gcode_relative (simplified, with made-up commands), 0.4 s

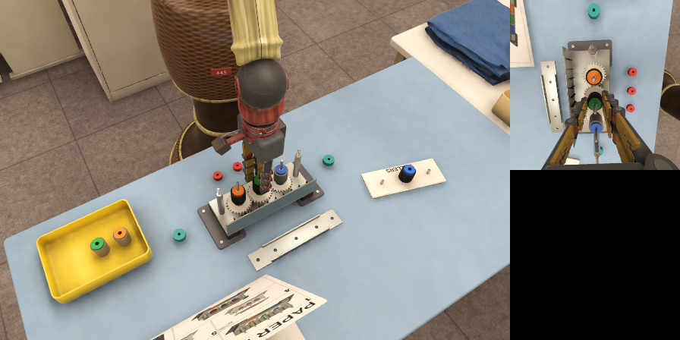R 629 59 90, 0 0 -100, -92 -40 0, 30. Base. Camera 1100 -4 817, -56 6 -82, 12 99 0

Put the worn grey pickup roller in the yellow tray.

G91 G1 X-0.2 Y0.0 Z-0.3 A0.0 B0.0 C0.0 S46.0
